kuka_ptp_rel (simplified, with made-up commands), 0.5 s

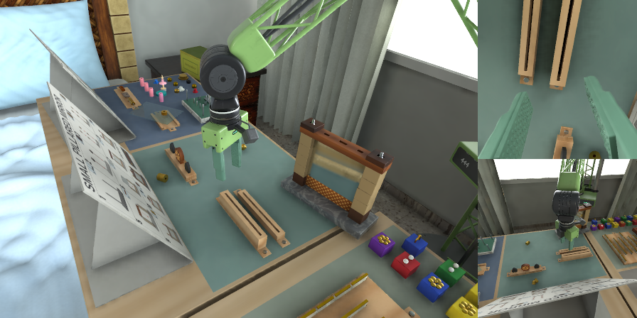R joints -6 45 86 4 54 40, 934 103 121, -8 5 -100, 60 80 -1, 54. Torso joints 573. Base. Camera 957 686 585, -6 -80 -59, -100 4 4

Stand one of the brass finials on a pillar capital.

PTP_REL {A1 4.11, A2 9.45, A3 -16.50, A4 0.21, A5 8.77, A6 -8.67}
